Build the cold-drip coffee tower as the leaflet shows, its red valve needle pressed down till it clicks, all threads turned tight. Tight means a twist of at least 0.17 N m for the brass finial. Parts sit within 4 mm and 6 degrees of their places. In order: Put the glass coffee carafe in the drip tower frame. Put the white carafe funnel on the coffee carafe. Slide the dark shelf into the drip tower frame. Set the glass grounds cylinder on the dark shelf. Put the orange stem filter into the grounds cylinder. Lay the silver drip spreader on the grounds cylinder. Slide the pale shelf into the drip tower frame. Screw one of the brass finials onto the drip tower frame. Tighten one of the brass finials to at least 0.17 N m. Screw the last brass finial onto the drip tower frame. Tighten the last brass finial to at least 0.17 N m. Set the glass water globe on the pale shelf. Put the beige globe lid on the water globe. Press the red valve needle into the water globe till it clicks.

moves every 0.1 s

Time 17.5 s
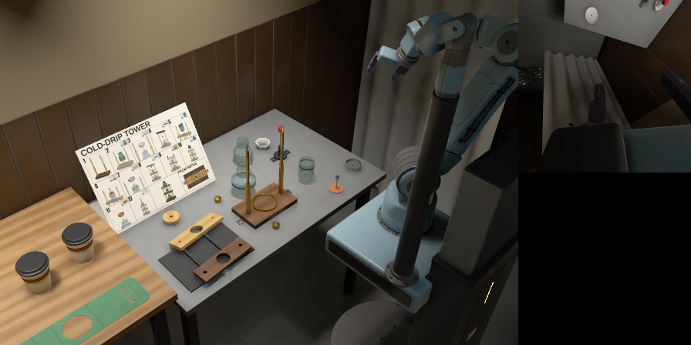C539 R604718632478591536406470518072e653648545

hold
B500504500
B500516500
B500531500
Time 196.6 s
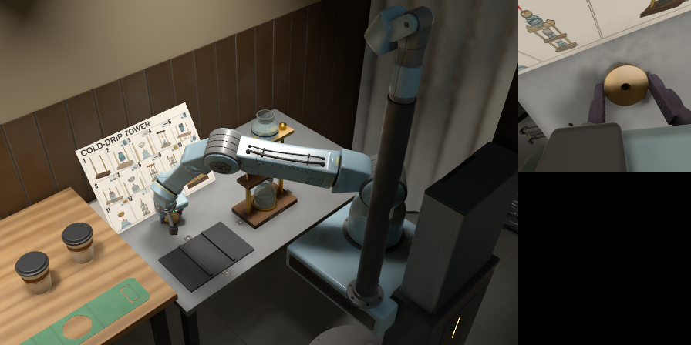C539 R420819576480594527581500559054e477712531

R500492500
R503482501
R511469502
R520458504500499500500
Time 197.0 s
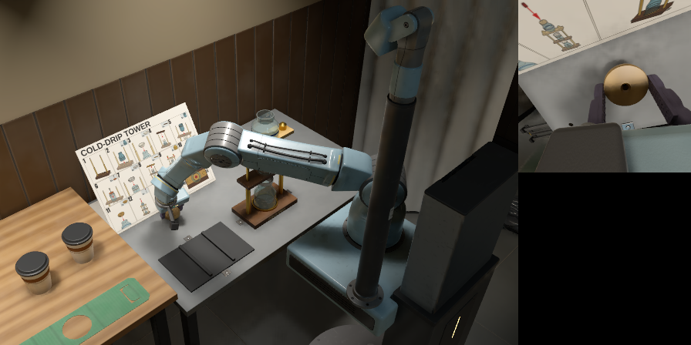C539 R422811577480594527581500559054e479705531

R526453506
R528453506500499499500
R528453505500499499500
R529452505500499500500
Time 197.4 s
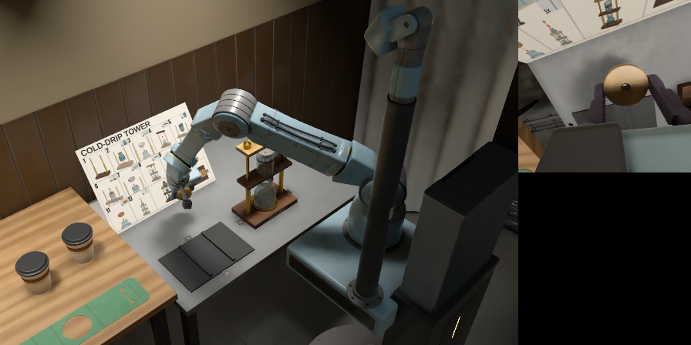C539 R434791579480594527580500560054e486682532

R529452506499499500500
R528453506
R528453506500499499500
R529452506
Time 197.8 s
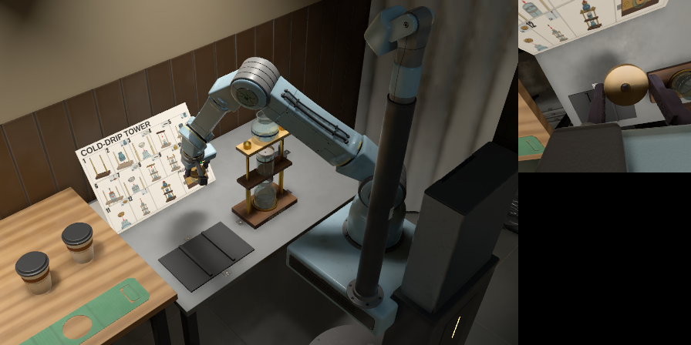C539 R446770581480594526579500561054e499662533

R528453506500499500500
R528452506500498500500
R528453506
R528454506
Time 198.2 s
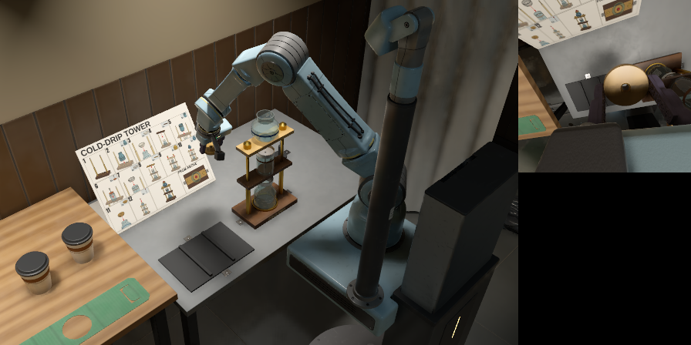C539 R459750583479594526578500563054e514646532

R528453506500499500500
R528453505
R529455506500499499500
R532456507500498499500
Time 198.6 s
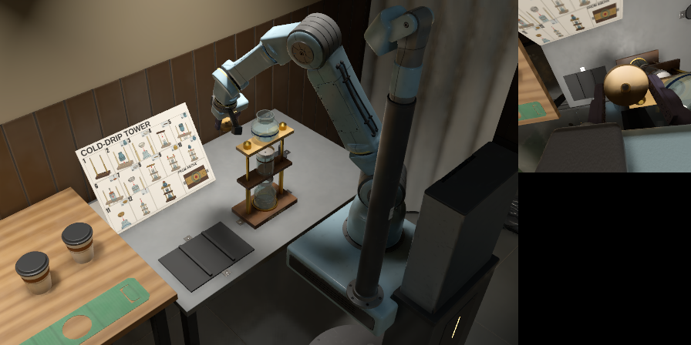C539 R471729586479594526577500564054e532634529

R538464508
R545473509
R547490509499499500500
R545504509
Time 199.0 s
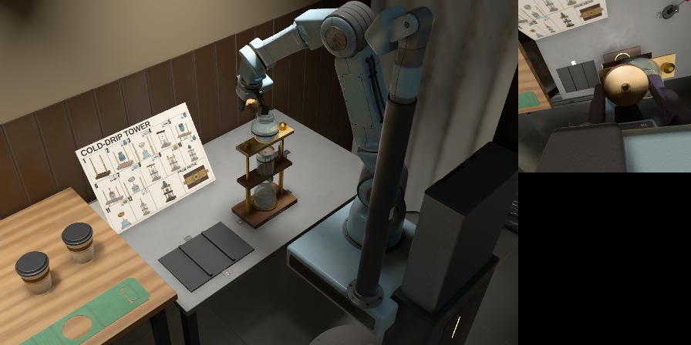C539 R487718589478594525576500565054e549627527

R531512507500499499500
R516514503
R504510501
hold
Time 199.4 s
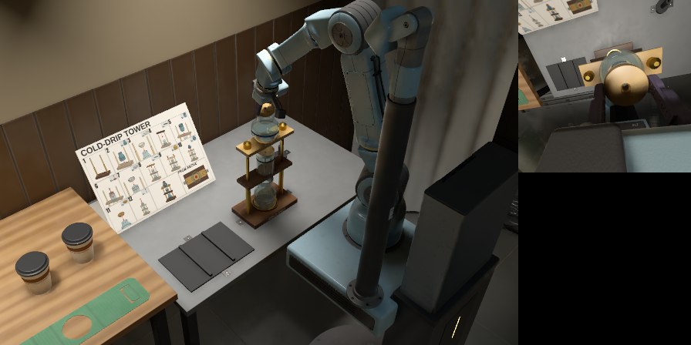C539 R499723591479595524575500566054e552627529

hold
hold
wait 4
R500502501
R500503501500500501500
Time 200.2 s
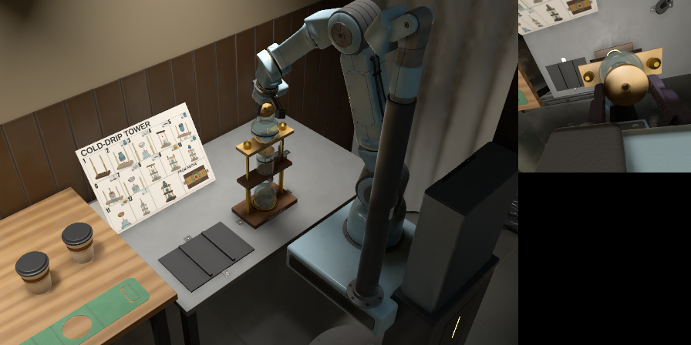C539 R499723591479595525575500566054e552627529

R500504500
R501504499
R500505499
R500504500
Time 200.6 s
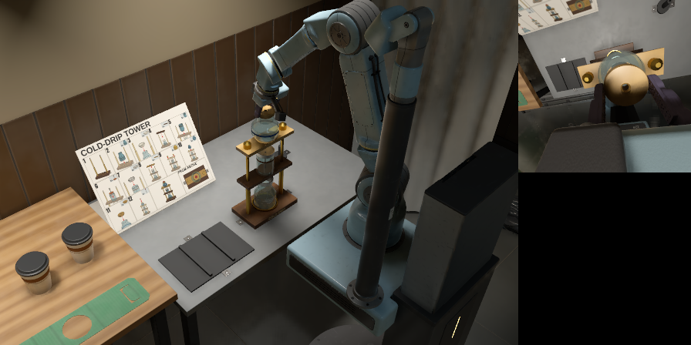C539 R499725591478594525575500566054e551627529

R500503500
R500502500
hold
hold
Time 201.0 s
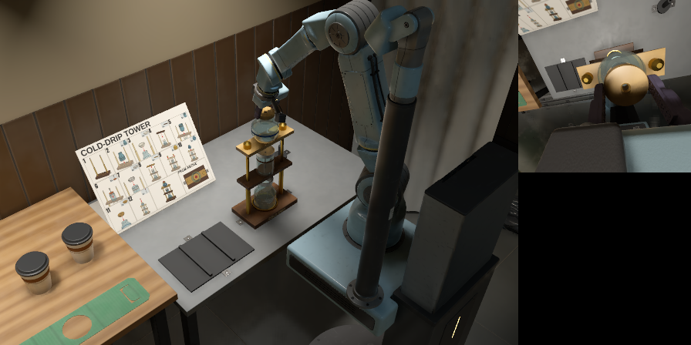C539 R499726591478594525575500566054e550627530

R500500500500500500517
hold
hold
hold
